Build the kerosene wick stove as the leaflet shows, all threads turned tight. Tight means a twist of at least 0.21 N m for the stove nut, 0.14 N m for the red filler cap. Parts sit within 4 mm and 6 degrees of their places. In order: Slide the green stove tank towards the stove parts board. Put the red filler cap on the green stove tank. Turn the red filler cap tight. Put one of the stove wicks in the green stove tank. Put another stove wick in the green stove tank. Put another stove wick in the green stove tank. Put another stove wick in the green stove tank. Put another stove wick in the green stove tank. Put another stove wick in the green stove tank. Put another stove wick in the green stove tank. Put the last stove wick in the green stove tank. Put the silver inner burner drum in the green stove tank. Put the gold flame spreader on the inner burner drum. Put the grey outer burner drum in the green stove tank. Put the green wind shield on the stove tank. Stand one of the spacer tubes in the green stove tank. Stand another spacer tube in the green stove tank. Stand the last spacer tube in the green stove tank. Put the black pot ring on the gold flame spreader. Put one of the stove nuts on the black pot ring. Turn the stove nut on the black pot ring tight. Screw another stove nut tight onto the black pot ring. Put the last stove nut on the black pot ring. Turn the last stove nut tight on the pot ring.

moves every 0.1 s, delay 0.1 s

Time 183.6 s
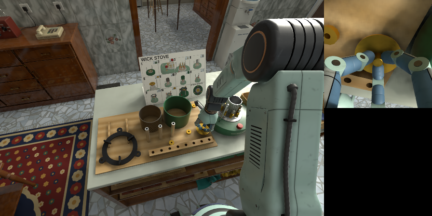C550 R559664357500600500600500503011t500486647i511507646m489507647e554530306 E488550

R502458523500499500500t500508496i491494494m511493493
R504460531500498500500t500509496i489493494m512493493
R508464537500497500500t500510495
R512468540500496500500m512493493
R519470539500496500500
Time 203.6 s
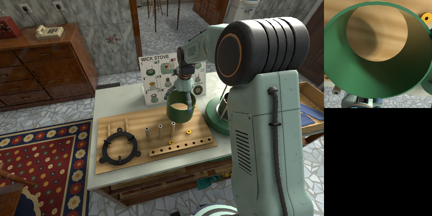C550 R529635382500600501599500486142t500416645i570540646m428541645e541531307 E488550

R535461512
R536463511
R538463509
R539463507
R538463505500501500500
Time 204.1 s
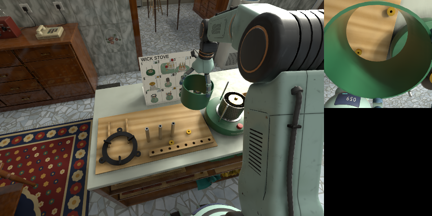C550 R551612388500600501599500486142t500416645i570540646m428541645e551528304 E488550

R539463503
R542467501500500500500
R545471498
R547476495
R548481492
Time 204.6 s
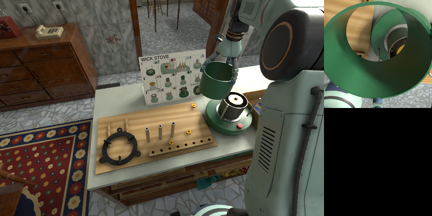C550 R572596388499600501599501486142t500416645i570540646m428541645e558527302 E488550

R547494489
R545506487
R535520488
R524531491
R516542494
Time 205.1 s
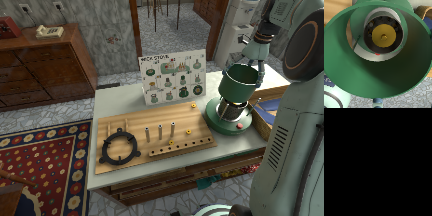C550 R594599382499600501599501486142t500416645i570540646m428541645e566526301 E488550

R511548495
R506547497500500500500
R502542498
R501530499
R500519499
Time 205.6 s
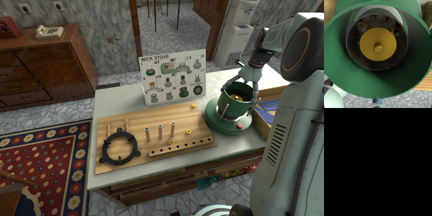C550 R599625380499600501599501486142t500416645i570540646m428541645e570531305 E488550

R500508499
hold
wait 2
R501500500
R502502500
R501509500
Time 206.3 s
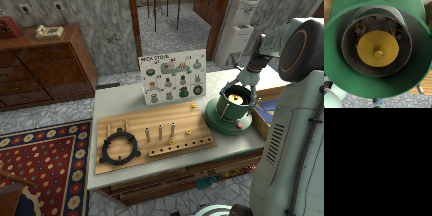C550 R599627380500600501599501486142t500416645i570540646m428541645e570531306 E488550

R500515500
R500517500
R500514500t499510503i485491505m516492505
R500509500
hold
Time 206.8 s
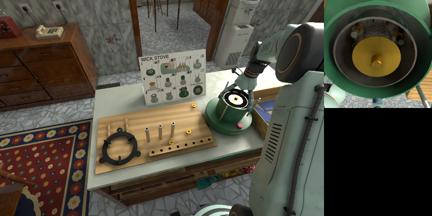C550 R599635381499600501599501486142t500416645i570540646m428541645e571534308 E488550

hold
R500499500
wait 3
R500500500t499507502i491495503m509496503
Rt500501501i498499501m501499501
Rt500498500i502501500m499501500
Rt500496499i503502499m497502499
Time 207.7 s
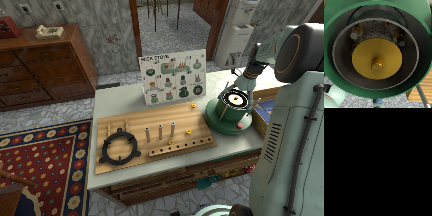C550 R599635381500600501599500486142t500414644i572540646m427541645e571534308 E488550

R501500500t500494497i506504497m494504497
Rt500492494i508506494m492505494
Rt500495496i506504495m494504496
Rt500499499m498502498
hold
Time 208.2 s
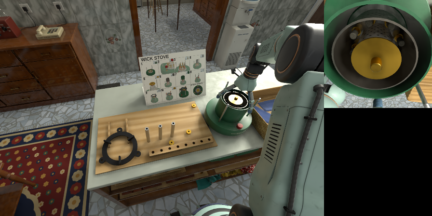C550 R600635381500600501599501486142t500407640i579546641m419546640e571534308 E488550

hold
R500497500
R500490500
R497480499
R491471496500499500500
R483467493500497500500t500511506i493496505m509495506
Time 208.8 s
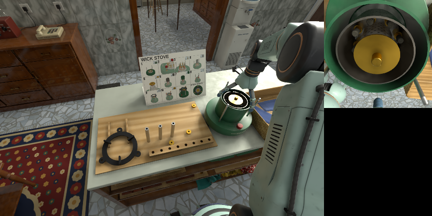C550 R599631380499600501599501486142t500408640i580546640m420546640e571532306 E488550

R471468489500495500500t500514506i491495506m511494506
R461473486499493500500i491495506m511494506
R455478483499492500500t500507502i491495503m509494503
R454487482499491500500t500502500i491495501m512493501
R455499483500491500500t500501500i489494500m510494500
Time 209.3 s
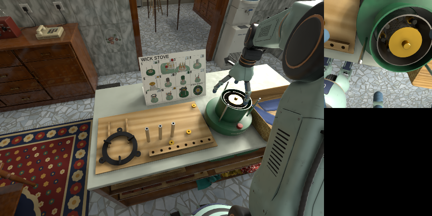C550 R582615374500600501600500496142t500422646i570541646m431540647e561522296 E488550

R455509483500491501500t500503500i490494500m509495500
R455515483499491501500t500510500i490494500m509495499
R453517482499491500500t500511500i490494500m510494500
R454518482500491500500t500510500i490494500m510494500
R453518482500491501500t500508500i490494500m511494500
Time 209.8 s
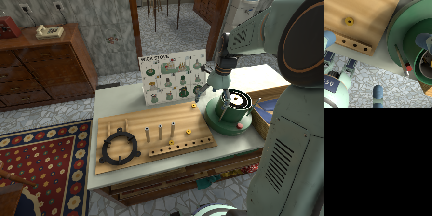C550 R555621363501600500599499515109t500433647i553531647m448530647e551516287 E488550

R454518483500491501500t500508500i489494500m510494500
R455517483500492501500t500508500i489494500m510494500
R454518482500491500500t500509500i490494500m510494500
R455517483500492500500t500509500i490494500m510494500
R459516484499493501500t500510500i490494500m510494500
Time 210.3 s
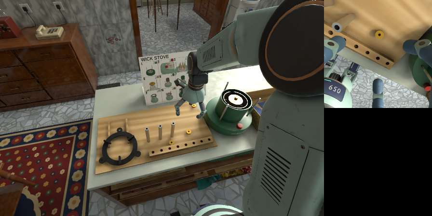C550 R530631354501600501595499531078t500445647i538522647m463521647e543516286 E488550

R466513487499495501500t500509500i490494500m511494500
R477509491500497501500t500512500i489494500m511494500
R486506494t500512500i489494500m510494500
R494502498t500512500i495497500m505497500
Rt500512500i495497500m504498500
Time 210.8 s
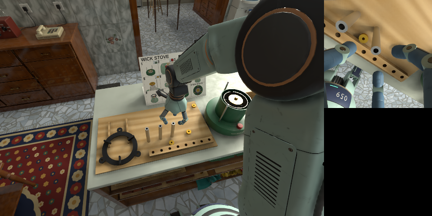C550 R516636349500600500593500538048t500460647i525514647m476514647e539517287 E488550

R500500500t500513500
R500500500t500502499i495497499m504497499
Rt500503500i499500500m501500500
R501502500t500504499i496498498m504498498
R501507500t500502500i501501500m499501500
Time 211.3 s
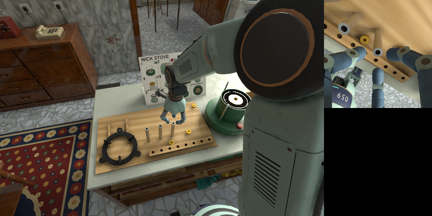C550 R516636349500600500593500537032t500472646i519511646m481511646e539517287 E488550

R501513499t500502499i498498499m502499499
R500519499t500501500i502501501m498501501
R500520500t500504501i497498501m502498501
R500515500t500503501
R500510500t500504500
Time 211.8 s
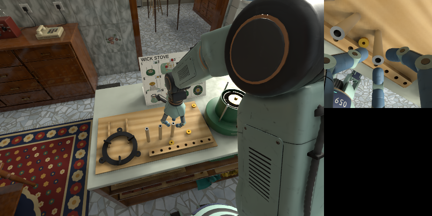C550 R516643348500600500593500537028t500476646i519511646m482511646e537520291 E488550

R500504500i497499499m503499499
Rt500507497i492495496m509495496
Rt500501499i498499499m502499499
Rt500505498i494496497m506496497
Rt500509496i488493493m512493493
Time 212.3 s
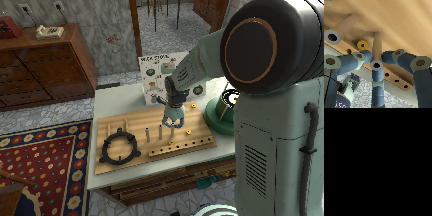C550 R516646348500600500593500537016t500482645i513507645m487507645e537521292 E488550

Rt500515493i481489488m519490488
Ri483490489
R500494500t500514493m516491490
R500485500i485490490
R502474501
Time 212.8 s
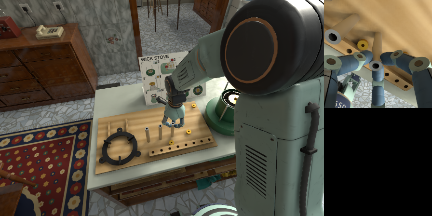C550 R516645348500600500593500537011t500483645i510506644m490506644e537521292 E488550

R505465501
R514462504500499499500
R525464506500496499500
R534468508500494500500
R539470510499494500500
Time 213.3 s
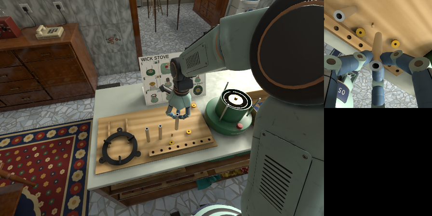C550 R522628350500600500592500540011t500483645i510506644m490506644e542515282 E488550

R542472510499493500500
R542473510500493500500
R542474510500493499500
R543474510500493499500
R542474511500493499500
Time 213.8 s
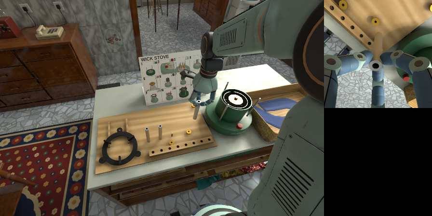C550 R547611356500600500585500553011t500483645i510506644m490506644e550512277 E488550

R543474511500493499500t500514493i486489491m515490491
R543474510500493500500
R542474510500493500500
R540478510500494499500
R535485509500495499500
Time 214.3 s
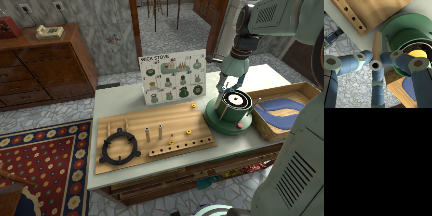C550 R568598361499600501578500563011t500483645i510506644m490506644e554512278 E488550

R526494506500497499500
R517501504
R509503502500499500500
hold
R500501500
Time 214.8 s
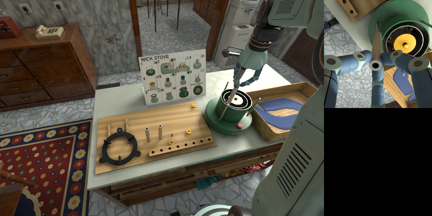C550 R580595364500600501574500567011t500483645i510506644m490506645e558514282 E488550

hold
hold
hold
hold
R500501501498500500500t500515492i486488490m514489490
R500502502497500501500
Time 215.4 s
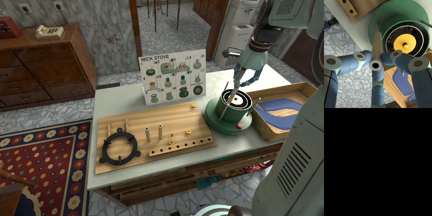C550 R581595364500600500574500567011t500483645i510506644m490506645e558514282 E488550

R500504502
R501505501
R500506499
R500506500
R500506500
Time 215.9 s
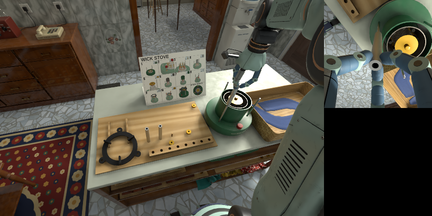C550 R581597364499600498574502567011t500483645i510505644m489505644e559515284 E488550

R500505500
R500505500
R500506500
R500506500
R500504500
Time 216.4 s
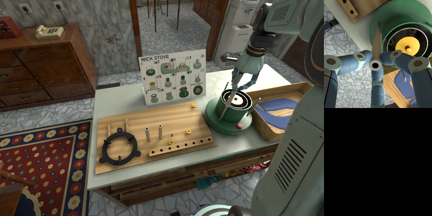C550 R581600364499600498574502567011t500483645i510505644m489505644e559516285 E488550

hold
hold
hold
R499501500
R499503499499501500500i487488490
R499508499
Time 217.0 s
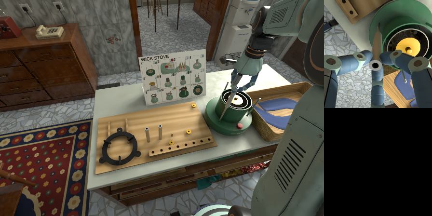C550 R580602364499600498574502567011t500483645i510505644m489505644e559516285 E488550

R500515500500500500500
R500526500
R500534500
R500538500
R499539500
